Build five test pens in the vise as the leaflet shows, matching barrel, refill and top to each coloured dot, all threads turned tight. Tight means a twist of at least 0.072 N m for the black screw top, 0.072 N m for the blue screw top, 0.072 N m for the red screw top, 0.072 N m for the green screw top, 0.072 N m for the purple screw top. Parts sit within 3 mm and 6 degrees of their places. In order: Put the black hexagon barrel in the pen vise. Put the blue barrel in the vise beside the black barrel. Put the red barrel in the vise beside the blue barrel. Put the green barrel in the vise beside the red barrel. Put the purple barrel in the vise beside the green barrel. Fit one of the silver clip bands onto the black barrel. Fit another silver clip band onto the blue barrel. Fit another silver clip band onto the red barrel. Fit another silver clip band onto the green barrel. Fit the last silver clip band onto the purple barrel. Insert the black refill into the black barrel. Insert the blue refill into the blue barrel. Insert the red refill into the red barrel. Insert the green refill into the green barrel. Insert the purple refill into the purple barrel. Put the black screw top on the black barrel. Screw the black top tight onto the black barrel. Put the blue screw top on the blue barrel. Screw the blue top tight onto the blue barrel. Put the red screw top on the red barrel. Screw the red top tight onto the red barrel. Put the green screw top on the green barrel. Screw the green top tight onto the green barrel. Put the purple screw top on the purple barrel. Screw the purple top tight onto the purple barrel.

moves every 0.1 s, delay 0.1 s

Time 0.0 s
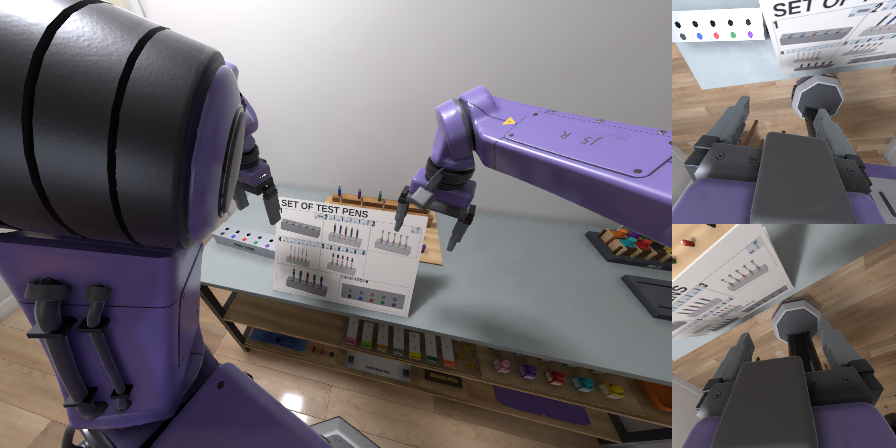C543 R545582325500600500586500449094e577527247 L455587348500600500586500449094e477510270

hold
R500498500 L500498500
R500492500e500492500 L500492500e500492500
R500484500e500483500 L500483500e500483500
R500474499e500475500 L500474500e500475500
R500468499e499472499 L500468499e499472499
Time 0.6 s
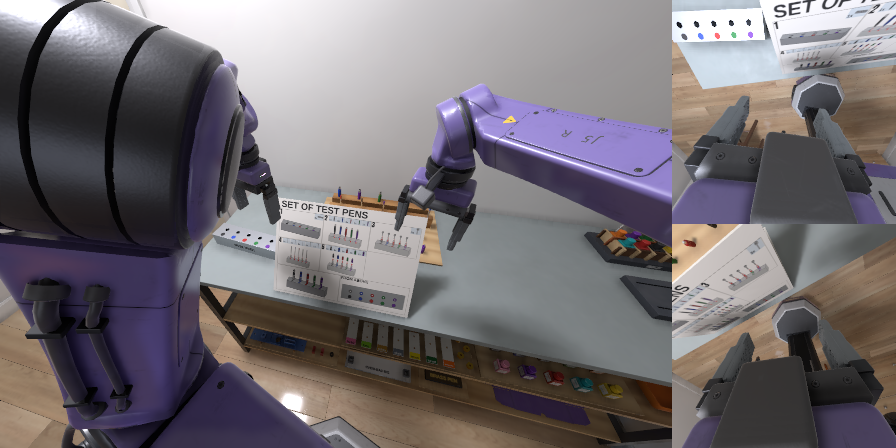C543 R545582325500600500586500449094e577526247 L455586348500600500586500449094e477508270

R500467499e499472499 L500467499e499472498
R500469500e499472500 L500470500e499473499
R500472500e499473500 L500472500e500473500
R500474500e500473500 L500474500e500473501
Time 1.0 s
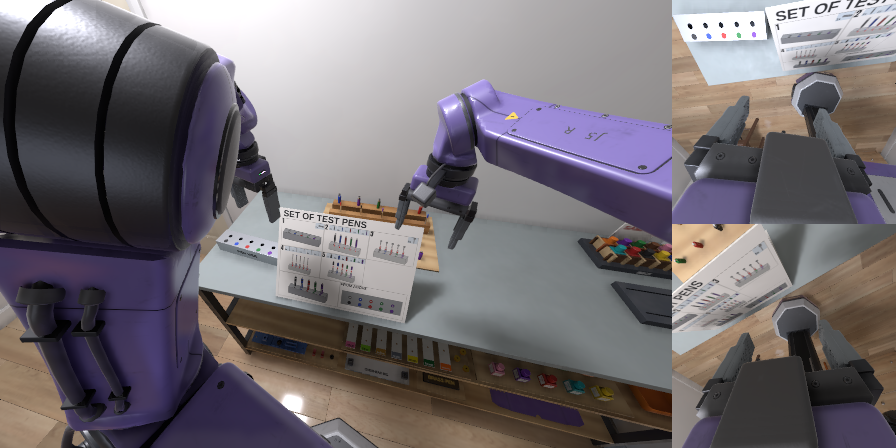C543 R545580325500600500586500449094e577526247 L455585348500600500586500449094e477508270

R500473500e500473500 L500473500e500473500
R500474500e500473500 L500474500e500473500
R500474500e500474500 L500474500e500473500
R500478500e501475501 L500478500e501474501
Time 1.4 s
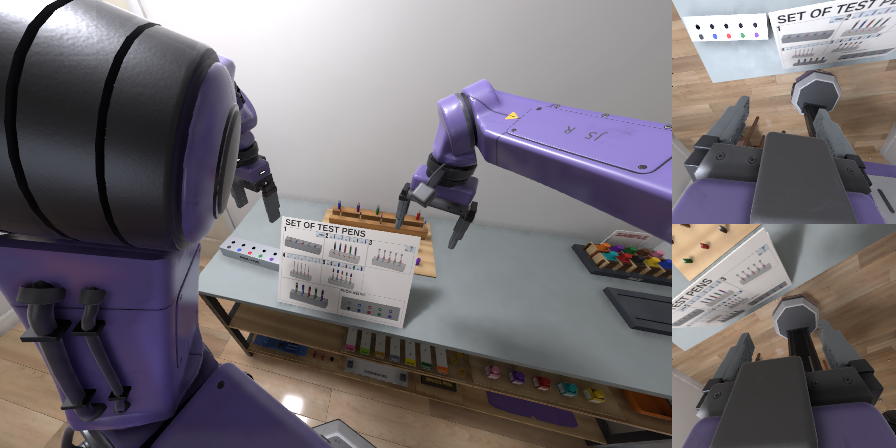C543 R545580325500600500586500449094e577526247 L455585348500600500586500449094e477508270

R500485500e502481501 L500486500e502480502
hold
hold
hold
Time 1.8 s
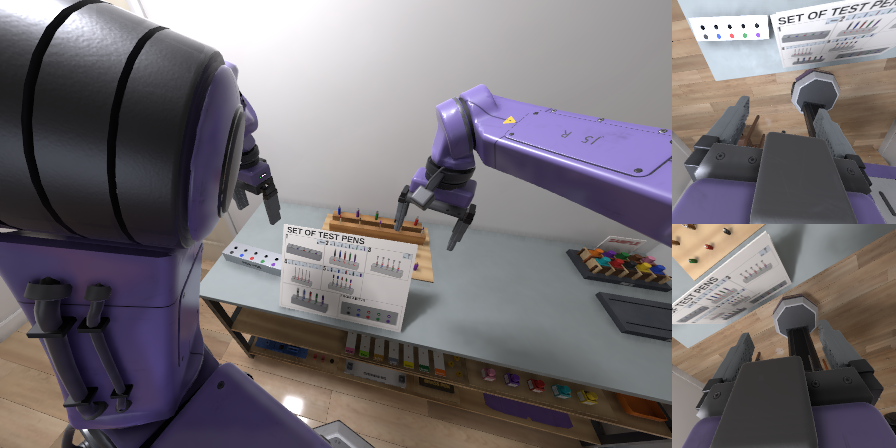C543 R545582325500600500586500449094e577528247 L455587348500600500586500449094e477510271

R500500500
hold
L500499499
hold
Le490496498
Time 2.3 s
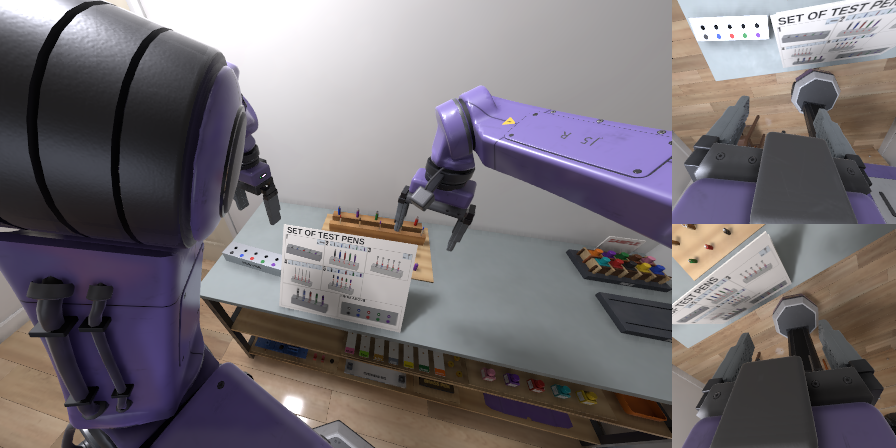C543 R545582325500600500586500449094e577528247 L455587348500600500586500449094e477510270

Le480492497
hold
Le485495498
hold
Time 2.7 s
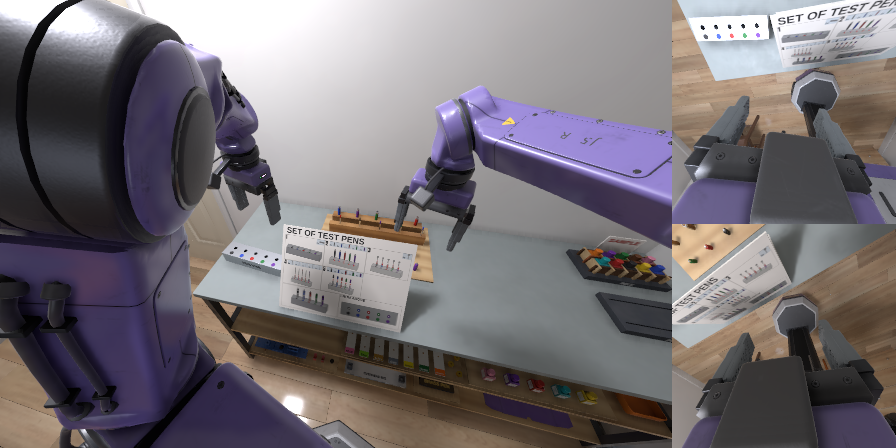C543 R545582325500600500586500449094e577528247 L455587348500600500586500449094e472508270

hold
hold
hold
hold
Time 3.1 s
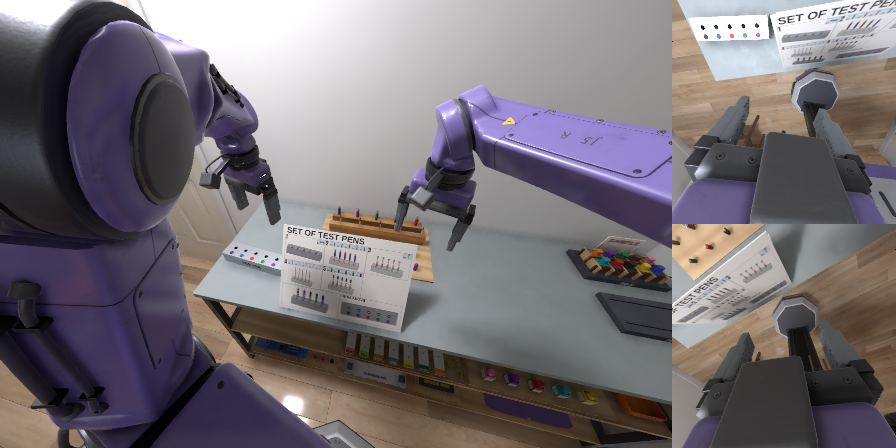C543 R545582325500600500586500449094e577528247 L455587348500600500586500449094e471507269

hold
B500500503
B500500509
B500500518
B500500527
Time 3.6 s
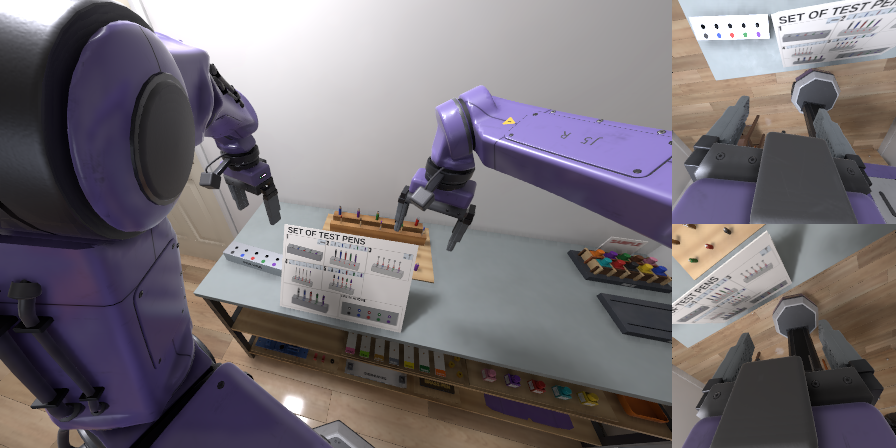C543 R545582325500600500586500449094e577528248 L455587348500600500586500449094e470507269

L498500500 B500500535
B500500543
R498500500 B500500551
B500500558
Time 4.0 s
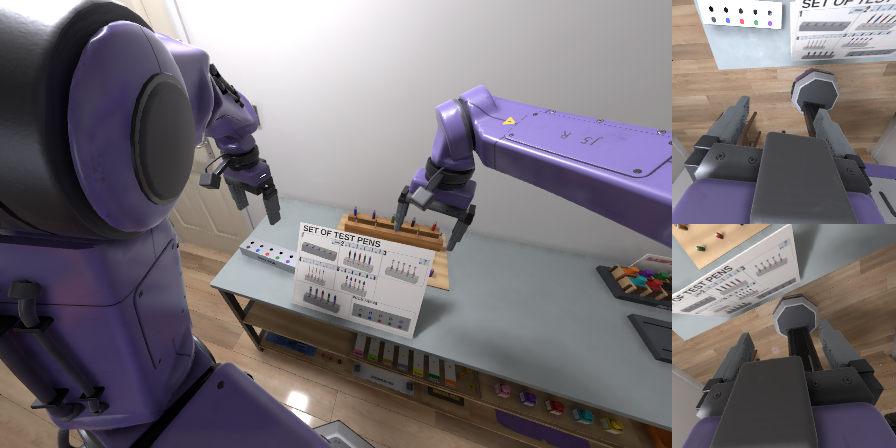C543 R545582325500600500586500449094e576528249 L455587348500600500586500449094e470507269

L499500500 B500500564
R499499500 B500500570
B500500575
L499500499 B500500580
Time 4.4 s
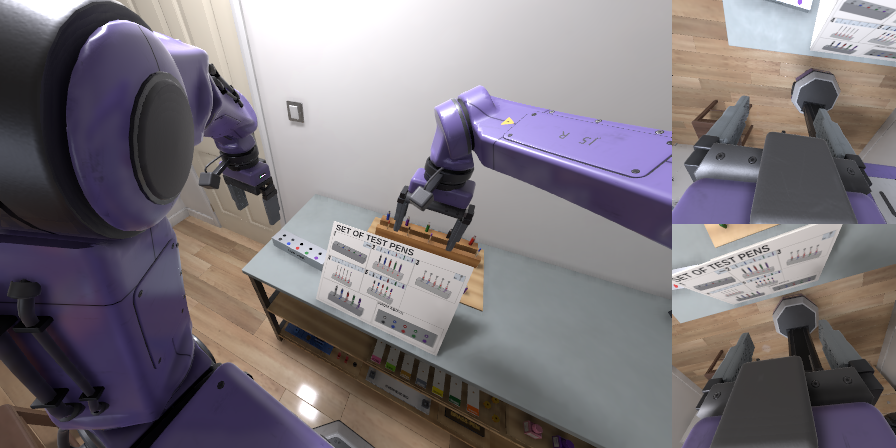C543 R545582325500600500586500449094e576528249 L454587348500600500586500449094e469507269

R499500500 B500500583
L499499499 B500500587
B500500589
B500500592
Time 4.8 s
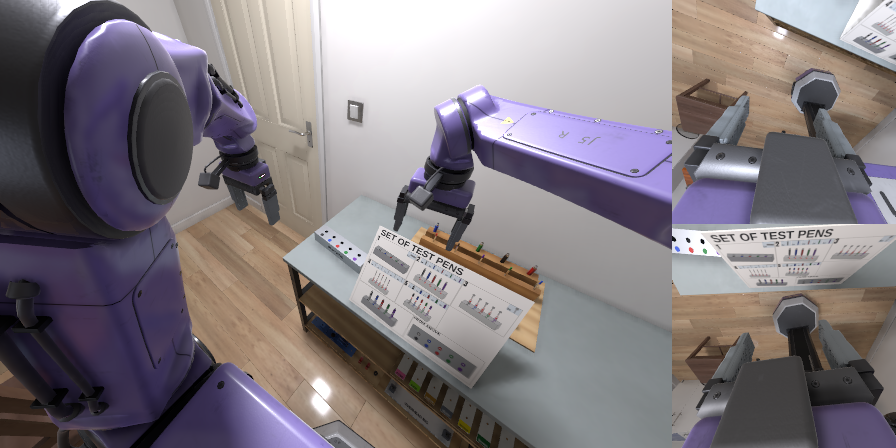C543 R545582325500600500586500449094e576528250 L454587348500600500586500449094e469507269

B500500592
B500500592
L500500499 B500500591
B500500590
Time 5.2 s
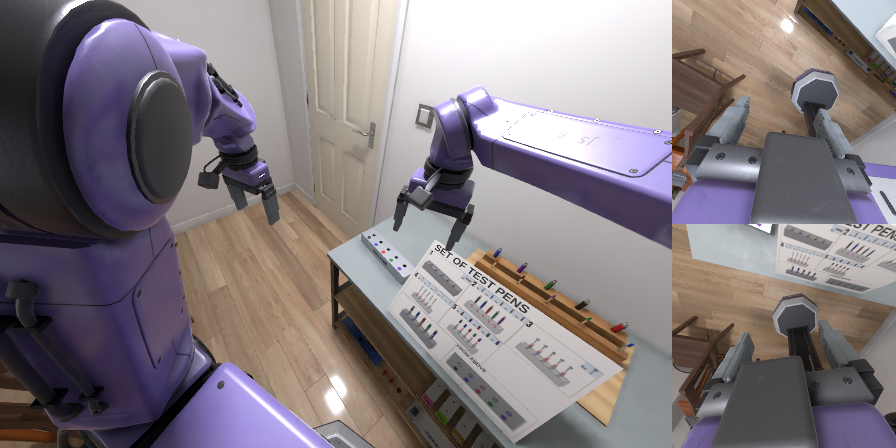C543 R545582325500600500586500449094e576528250 L454587348500600500586500449094e469507268

B500500587
B500500584
B500500580
B500500575
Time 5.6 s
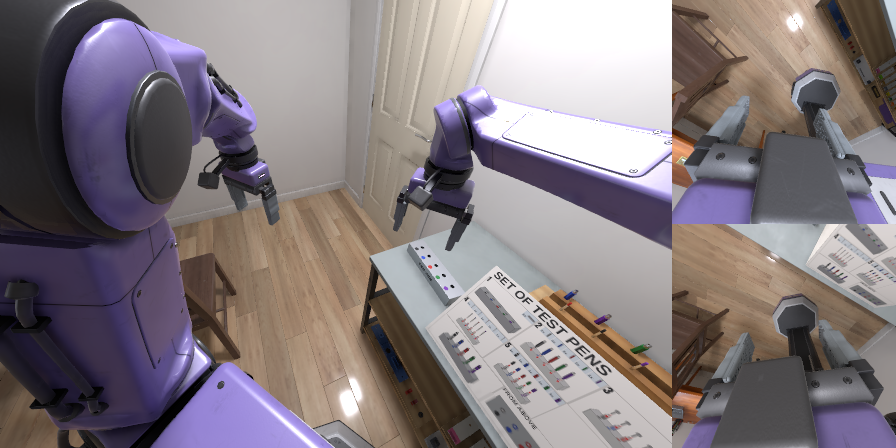C543 R545582325500600500586500449094e576528249 L454587348500600500586500449094e469507268

B500500569
B500500563
B500500557
R501500499 L501500500 B500500550
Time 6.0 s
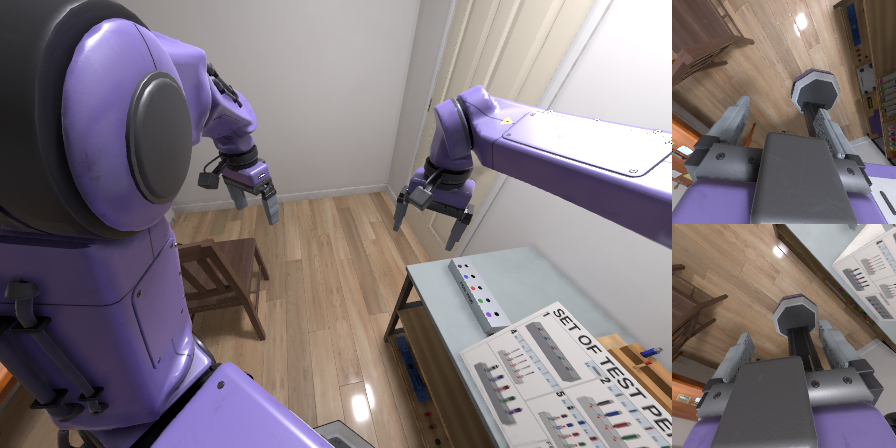C543 R545582325500600500586500449094e576528249 L454587348500600500586500449094e470507269

B500500542
L502500500 B500500534
R502499499 B500500526
B500500518
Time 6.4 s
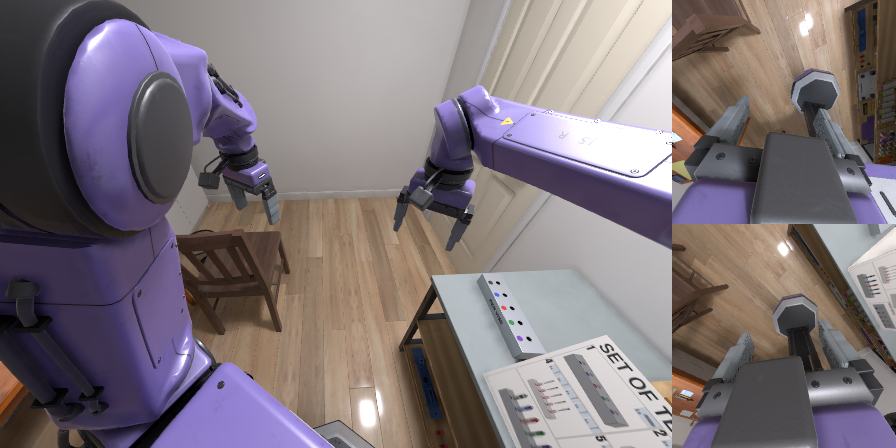C543 R545582325500600500586500449094e577528248 L455587348500600500586500449094e471507269

L502499500
B505500499
R501500500 B516500489
B532499480
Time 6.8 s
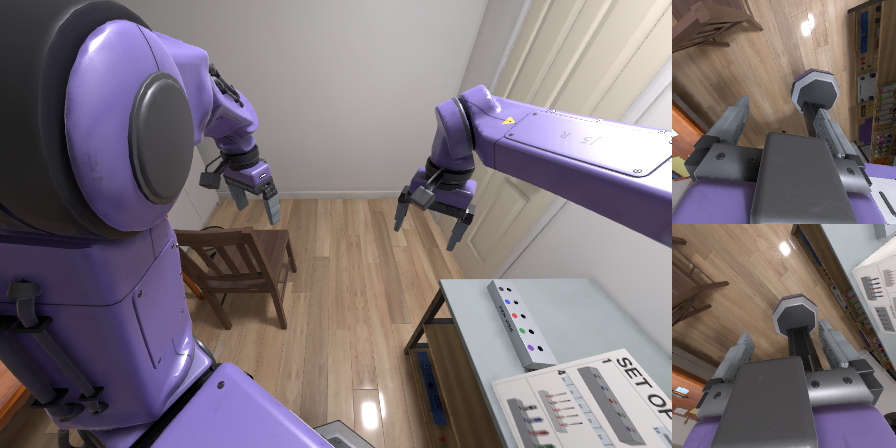C543 R545582325500600500586500449094e578528248 L455587348500600500586500449094e473507271

B546499471
R506504506 B557498465
L505502505 B563498462
B565498460
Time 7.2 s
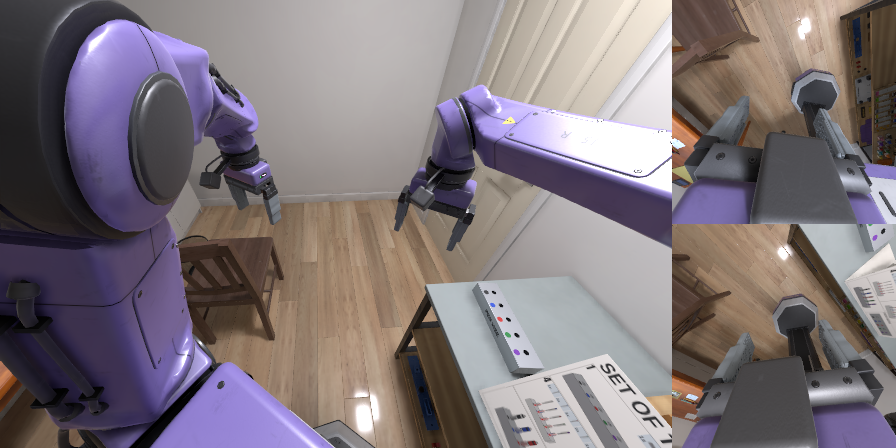C543 R546582325500600500586500449094e580528248 L455587348500600500586500449094e474507272

B563498462
B556498465
L499499498 B545499472
B530499482
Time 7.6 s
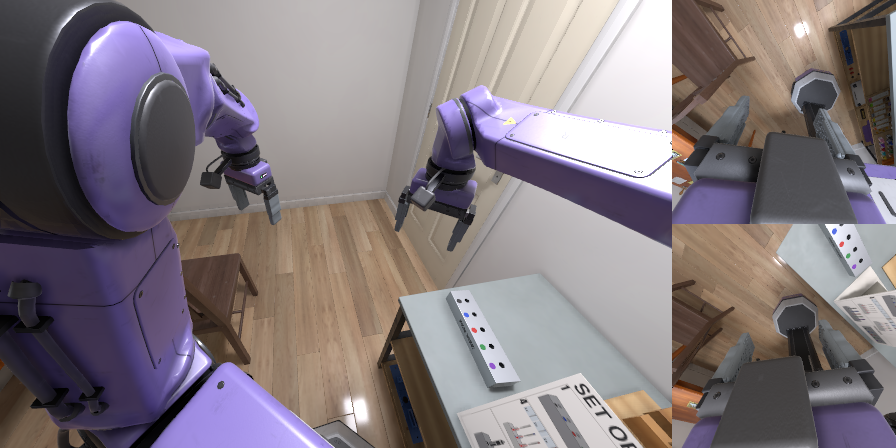C543 R545582325500600500586500449094e578527247 L455587348500600500586500449094e472507271

R497498497 L496499497 B515500491
L495498495
hold
hold
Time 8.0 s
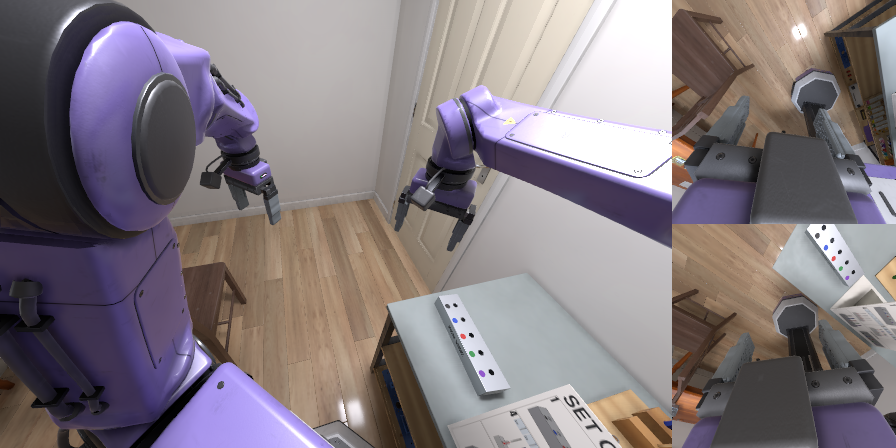C543 R545582325500600500586500449094e577528247 L455587348500600500586500449094e471507269

hold
hold
hold
hold
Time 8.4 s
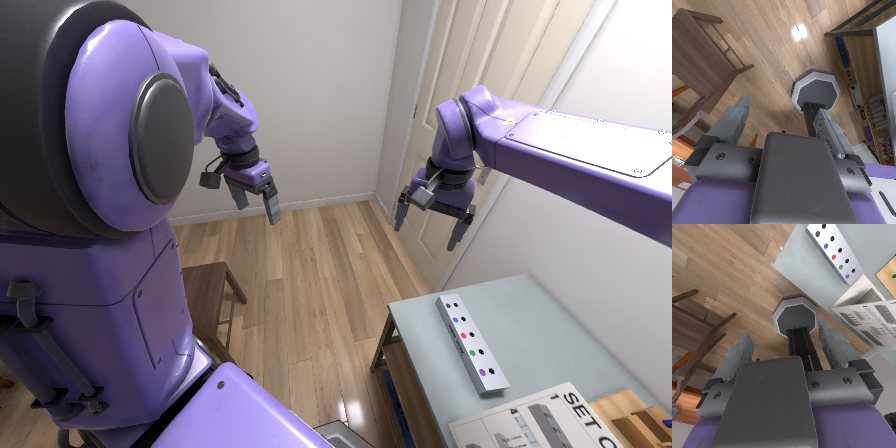C543 R545582325500600500586500449094e577527246 L455587348500600500586500449094e471507269

hold
hold
R500500500
hold
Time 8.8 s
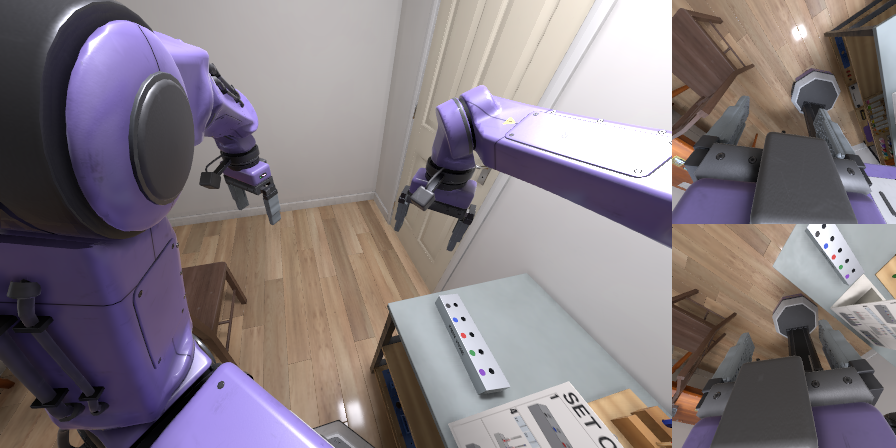C543 R546582325500600500586500449094e577528247 L455587348500600500586500449094e471507270

hold
R500500500
R502500502501501499500
R506502506503502498500
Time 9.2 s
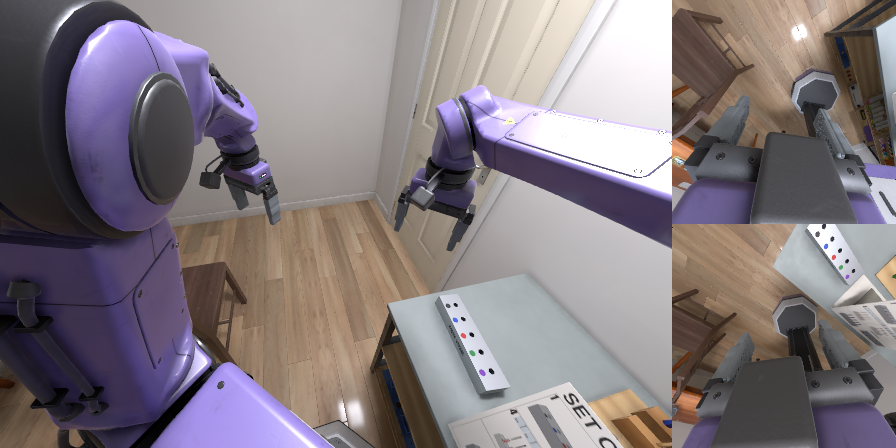C543 R545582325500600500586500449094e577528247 L455587348500600500586500449094e471507269

R511504512506503496500
R516505519510504495500
R521506525513505494500e510505501
R526505531517507493500e513507501
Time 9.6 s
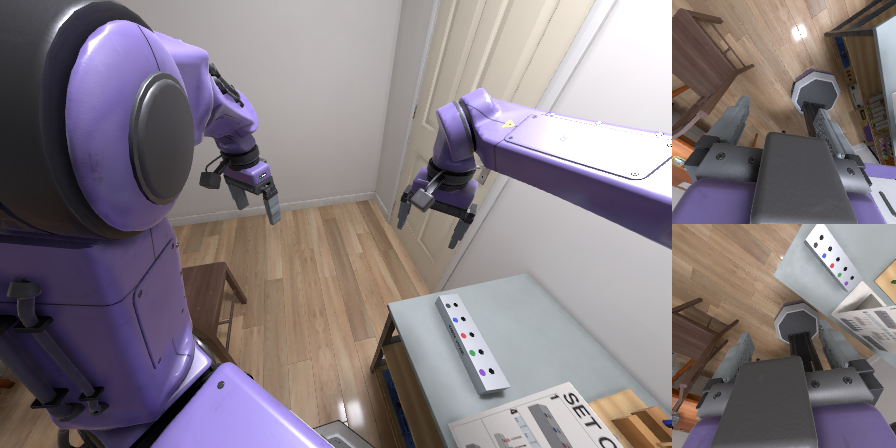C543 R549583329504600507584500446094e578528247 L455587348500600500586500449094e471507269

R529505537520508492500e514509502
R531502543524508492500e514509501
R532499548528507492500e516510501
R531495551531506494500e518511500
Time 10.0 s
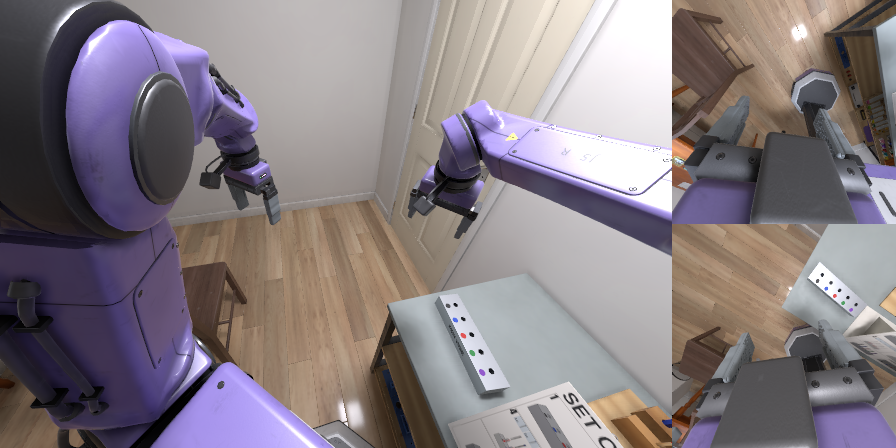C543 R559585342515595529579506439094e583532248 L455587348500600500586500449094e471507269

R528491553534505496500e519512499
R523486554537502499500e520514499
R516481553538499501500e521515499
R506477550539495504500e523518498
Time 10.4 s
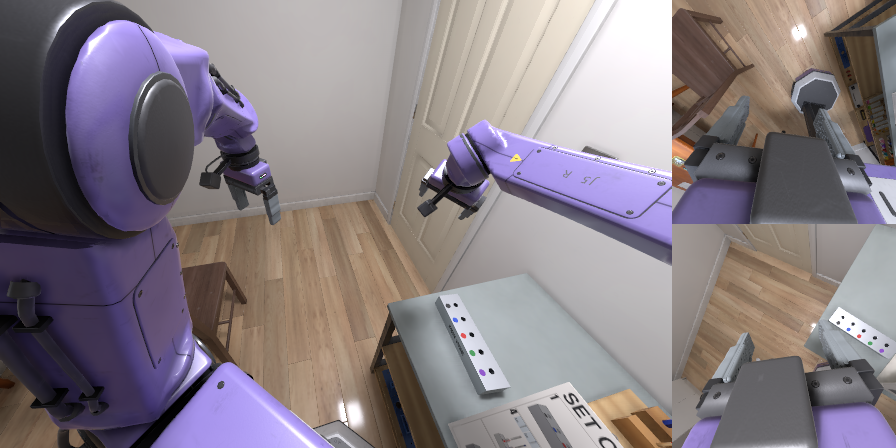C543 R568582359521576561577526441094e589536248 L455587348500600500586500449094e471507269

R496475543538490507500e523518498
R486474535537484510500e525520496
R477474524534478512500e525520494
R471475512530473513500e527521492
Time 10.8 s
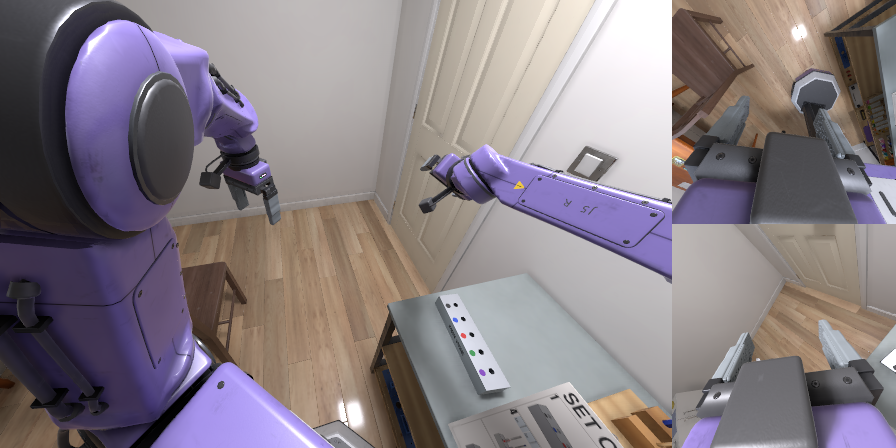C543 R567574374507545589578552467094e596542247 L455587348500600500586500449094e471507269

R469477498525469512500e528521489
R472478484520465509500e529520485
R482481472515464504500e531519479
R498484461511465499500e532517473
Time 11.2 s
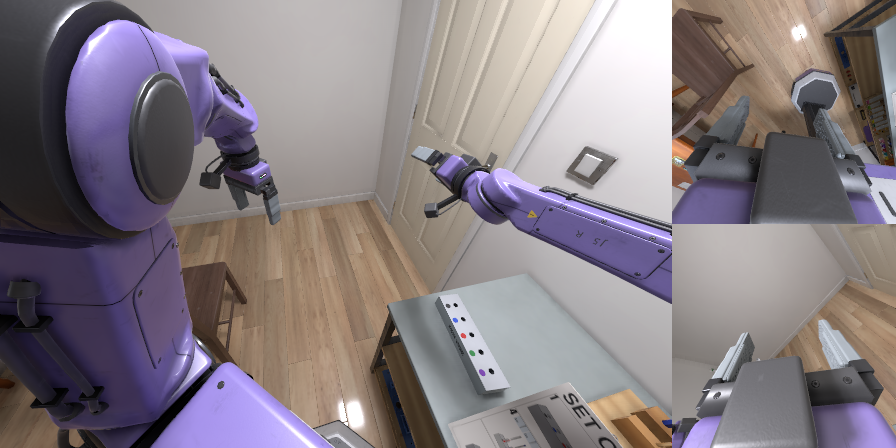C543 R557566373470518594574566511094e606548243 L455587348500600500586500449094e471507269

R519489452507468492500e534514466
R547495445504473486500e536514456
R579503439499481481500e537514446
R611515434493492479500e536516436
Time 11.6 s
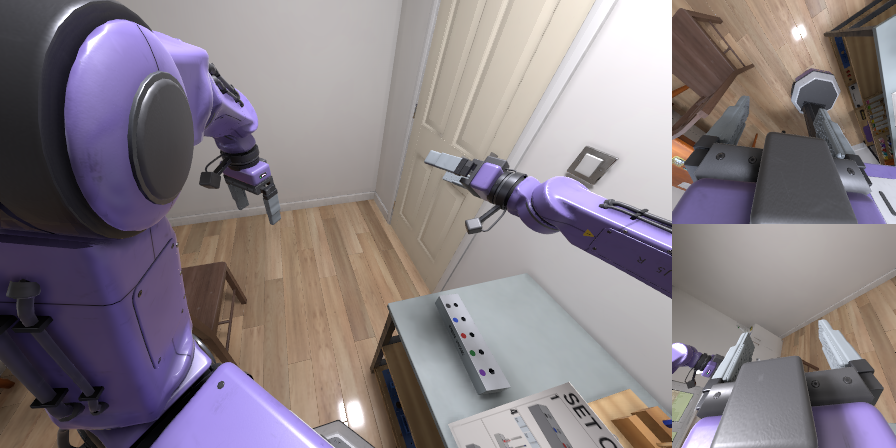C543 R565563358441514580571557542094e617553230 L455587348500600500586500449094e471507269

R634525431487504481500e532519430
R647534427483514484500e525520426
R651540421480522487500e518523428
R650544413478528489500e511523429
